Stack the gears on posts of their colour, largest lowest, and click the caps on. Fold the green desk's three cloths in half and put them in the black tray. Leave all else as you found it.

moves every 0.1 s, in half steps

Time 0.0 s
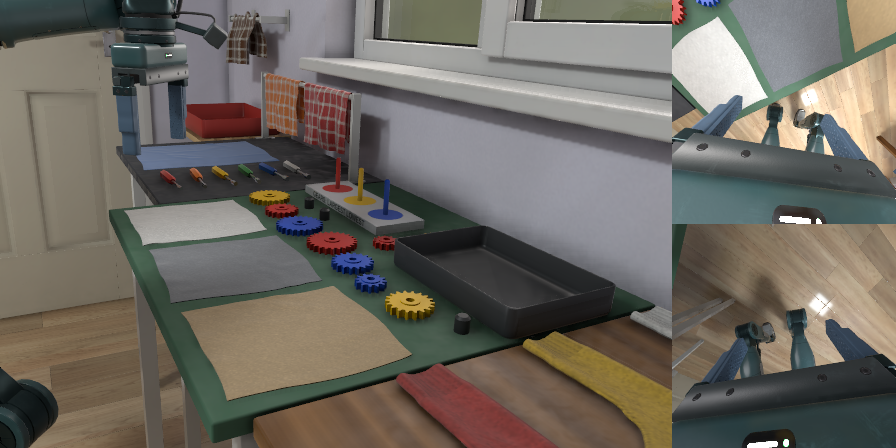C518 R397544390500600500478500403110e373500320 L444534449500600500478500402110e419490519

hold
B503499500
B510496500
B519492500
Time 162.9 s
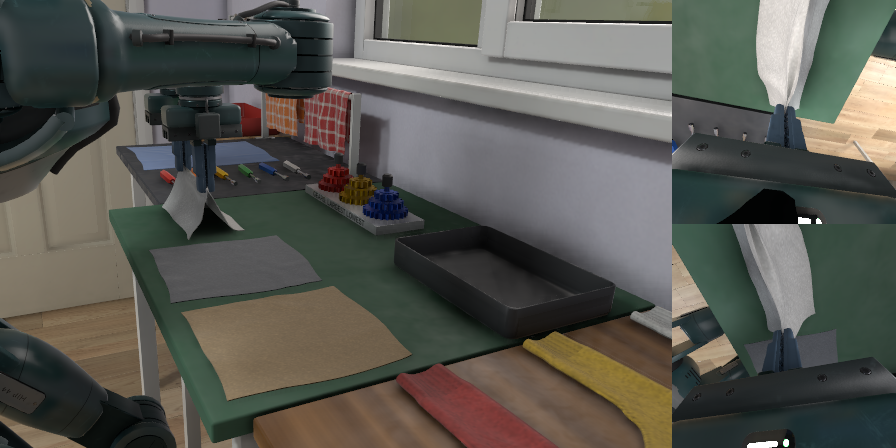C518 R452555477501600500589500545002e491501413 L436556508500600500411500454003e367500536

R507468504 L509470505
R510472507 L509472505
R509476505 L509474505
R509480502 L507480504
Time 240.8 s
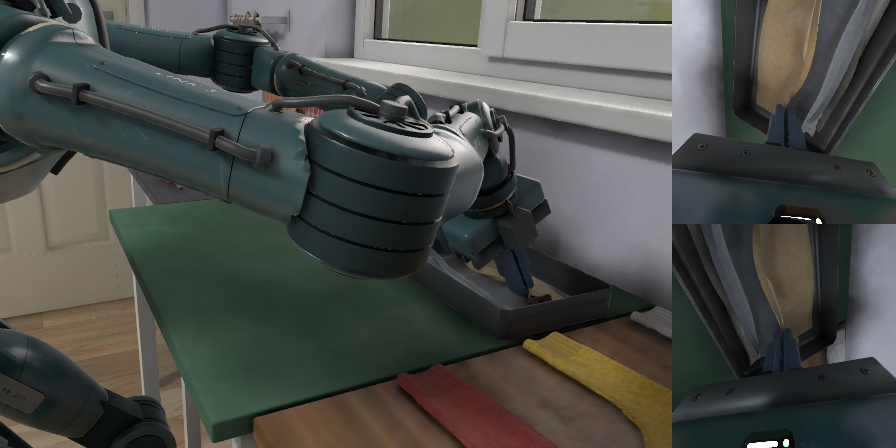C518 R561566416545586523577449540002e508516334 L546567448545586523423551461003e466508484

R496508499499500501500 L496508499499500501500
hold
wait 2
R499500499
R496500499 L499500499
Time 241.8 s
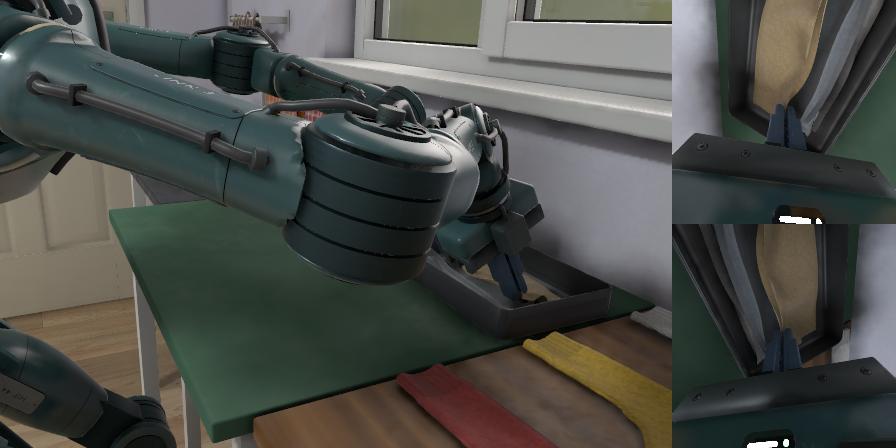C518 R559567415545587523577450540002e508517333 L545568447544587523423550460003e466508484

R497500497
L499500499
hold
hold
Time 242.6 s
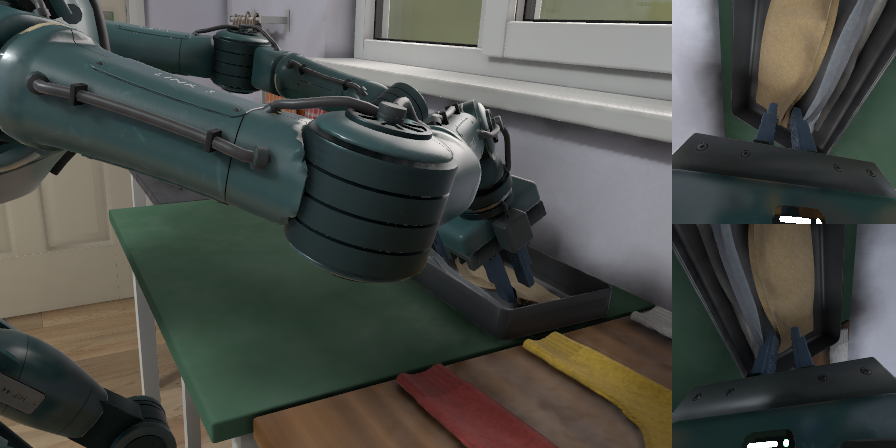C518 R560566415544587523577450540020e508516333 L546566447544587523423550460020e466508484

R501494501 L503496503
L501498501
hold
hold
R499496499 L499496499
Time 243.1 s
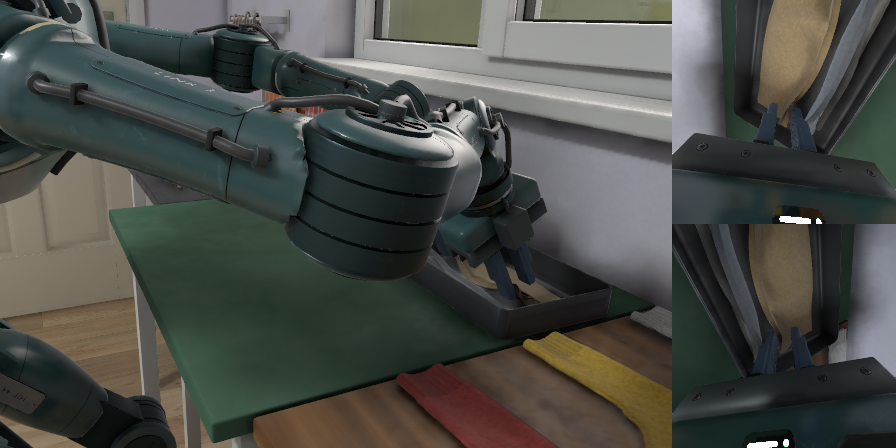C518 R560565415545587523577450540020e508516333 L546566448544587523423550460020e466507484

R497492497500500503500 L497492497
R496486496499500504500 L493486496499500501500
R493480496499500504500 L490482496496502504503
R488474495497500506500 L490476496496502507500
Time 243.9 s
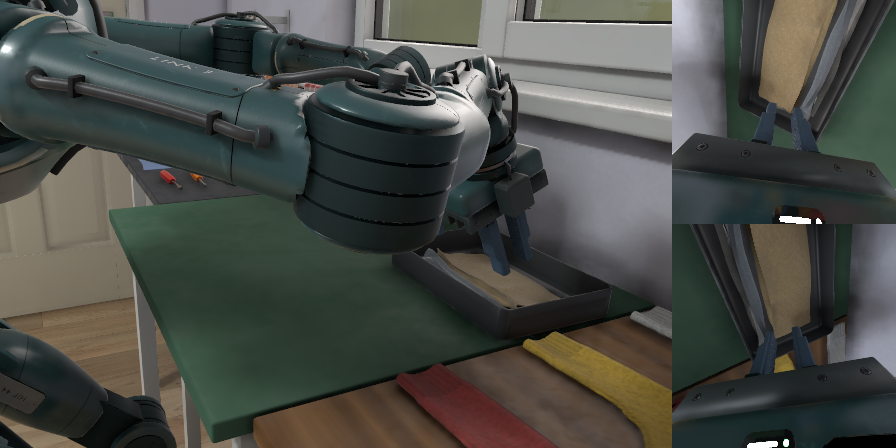C518 R556556413537591519581458541023e509511333 L542557446538591519419542459023e466503485

R491478498496500507500 L494478497496500507500
R494486497 L497486497499500504500
R497490497500500503500 L496490499500500503500
hold
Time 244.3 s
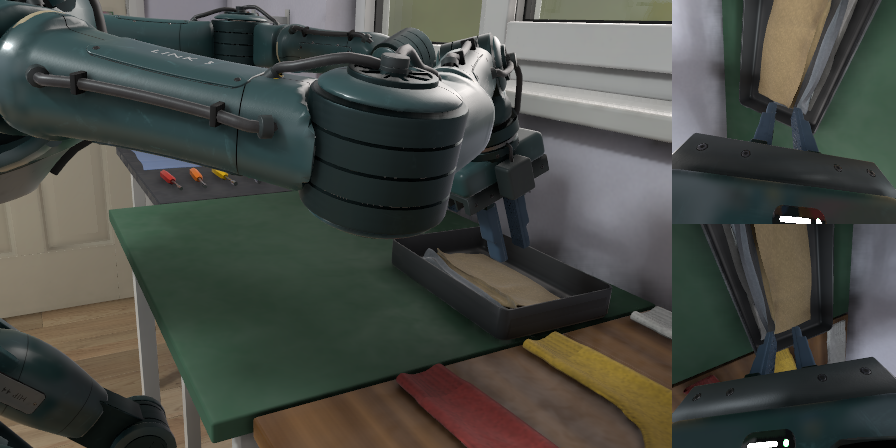C518 R555552413534592518582462542023e509510334 L541553445534592517418538458023e466501485

R500498500499500501500 L500500500
hold
hold
R496496496499500501504 L494494497499500501504e500490503
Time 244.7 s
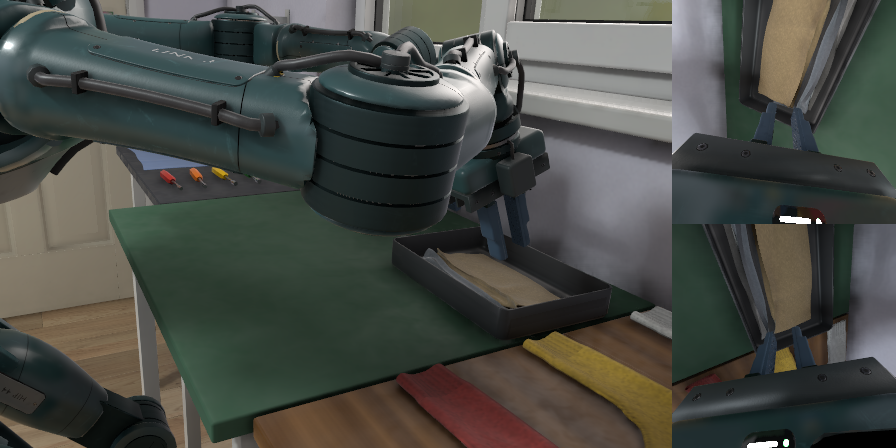C518 R555552413533593517583463543023e510509334 L541553445534592517418538458023e466501485

R490490493499500501511 L487488496497500503512
R482482490499502504500 L477478495497500506500
R474474487496502507512 L467472492496500507512
R464468481495500509500e498476487 L454468488495500509500
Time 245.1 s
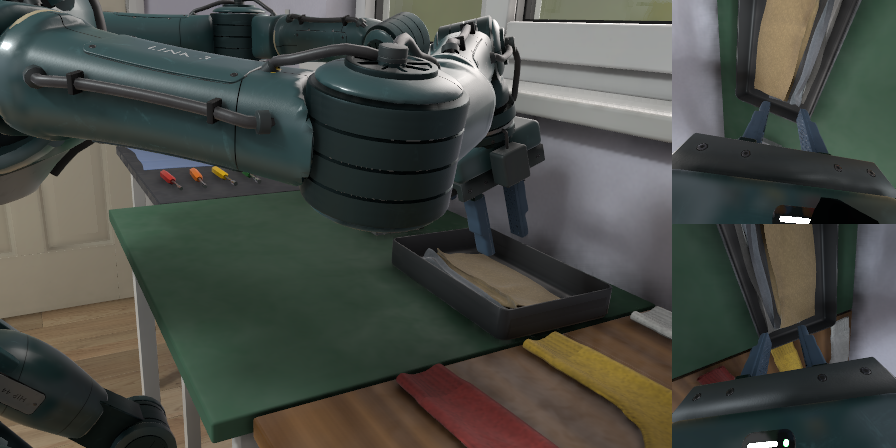C518 R552549411531594516584465542038e509508333 L538550444531594516416535458039e465498487

R452466475495500512517 L441466487495500512517
R437468468492500515500 L424468485492500515500
R429474463491500516520 L411476485492498517521
R423482460491500516500 L403482485492498517500e483496536
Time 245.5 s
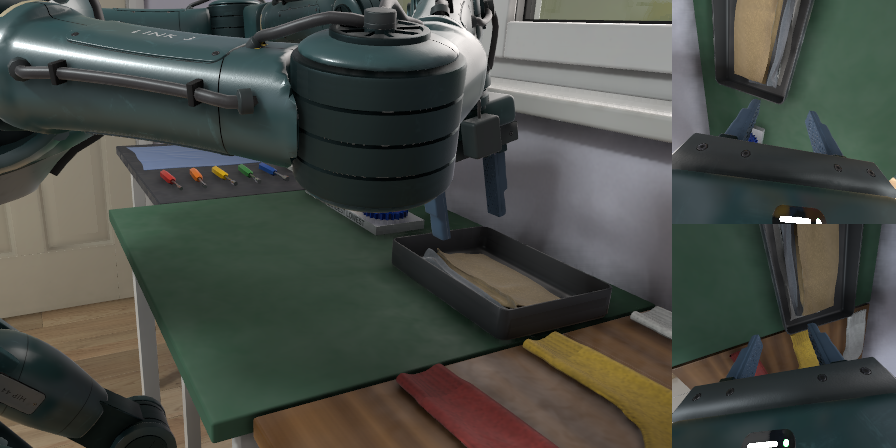C518 R538542404521597511587476544069e508504328 L521543441521597510414524456069e463496493

R420490460492500517521 L401488484492500517521e485496532
R419492459492500517500 L400492485492500517500e483502533
R421494459491502516517 L404492486492500517517e486506528
R429494463492502515500 L412492487492500517500e488506522
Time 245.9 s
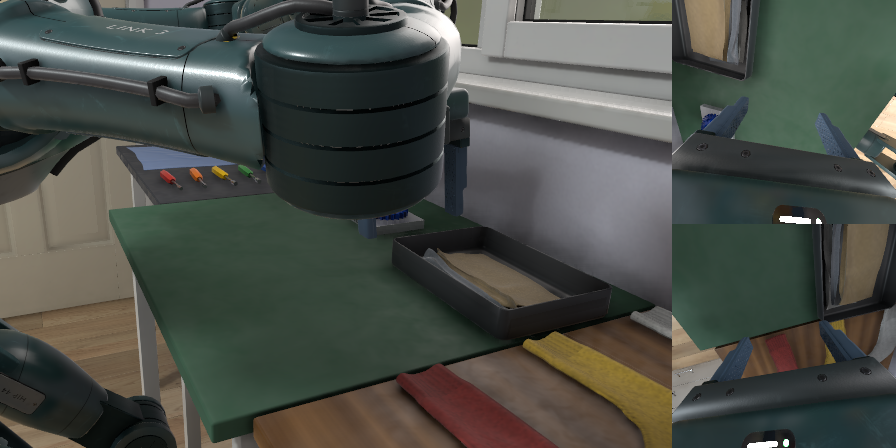C518 R521540395510599505589489545098e505503321 L500540438510599505412511455099e460496500

R436494469494500513509 L423494487492500515509
R449494476495500512500 L439494490495500512500
R459496479496500510500 L450496493496500510500
R472498486496500507500 L466498496496500507500
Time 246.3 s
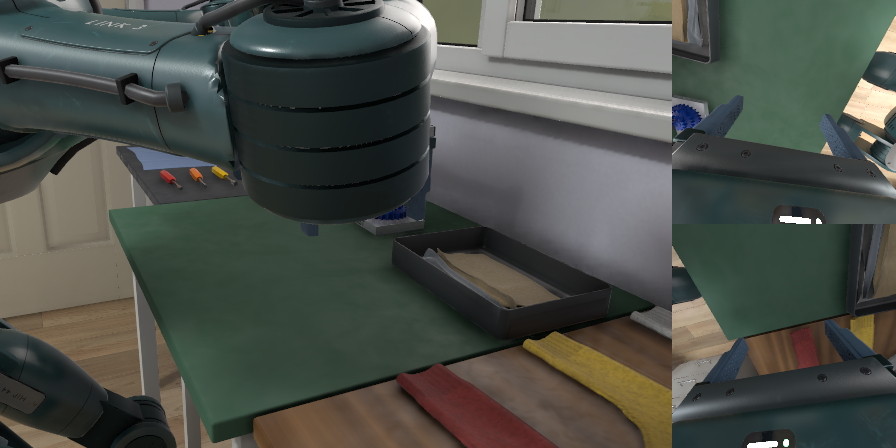C518 R510539390502600501589498545107e502502317 L487539435502600501411502455108e458497503

R484500491 L479498497
R491500495
hold
R500500500
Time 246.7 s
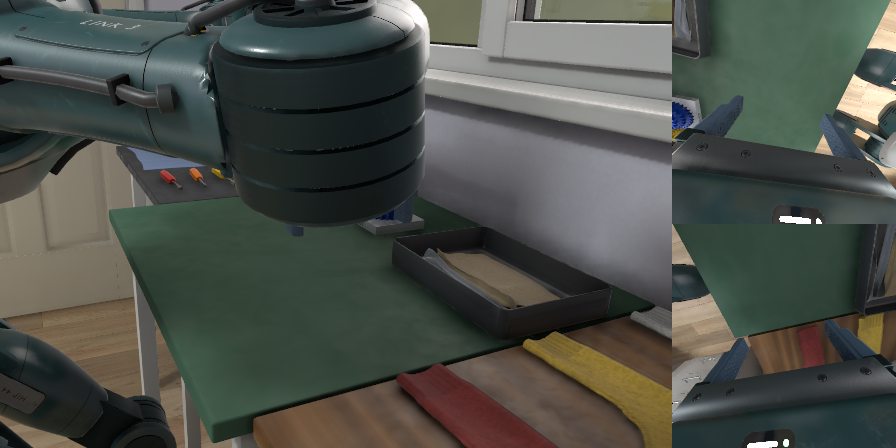C518 R507539388501600500589499545107e502502316 L484538435501600500411500455108e457498504

hold
hold
hold
hold
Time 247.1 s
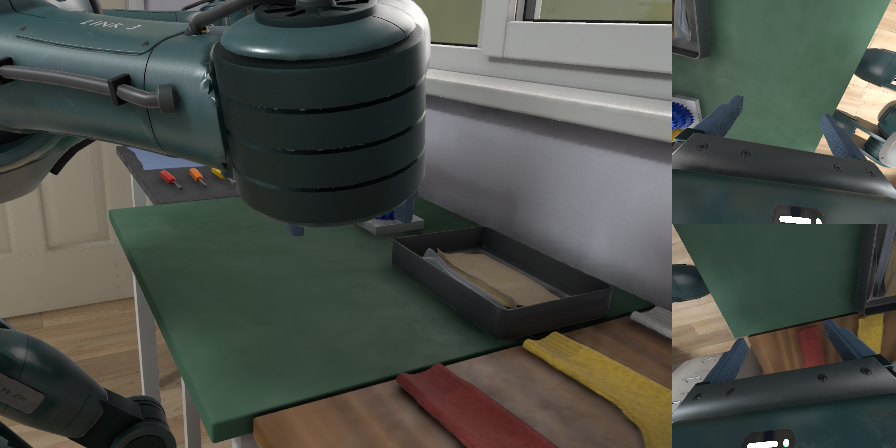C518 R508539388500600500589500545107e502502316 L484538435500600500411500455108e457498504

hold
hold
hold
hold
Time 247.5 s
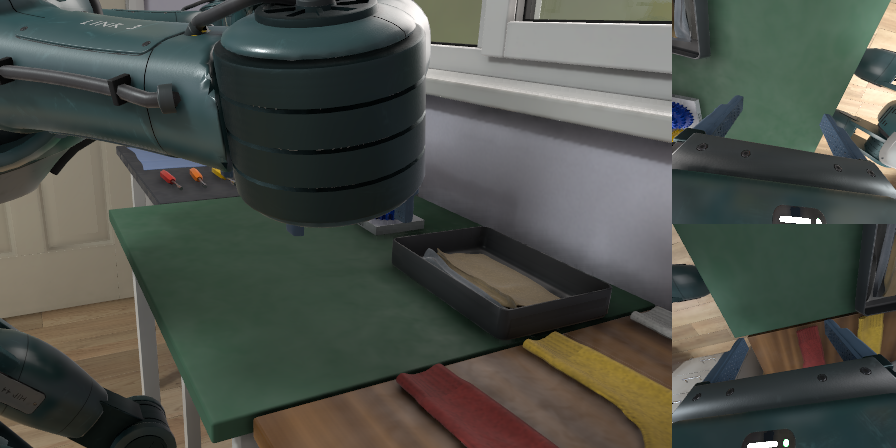C518 R508539388500600500589500545107e502502316 L484538435500600500411500455108e457498504

hold
hold
hold
hold
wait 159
done
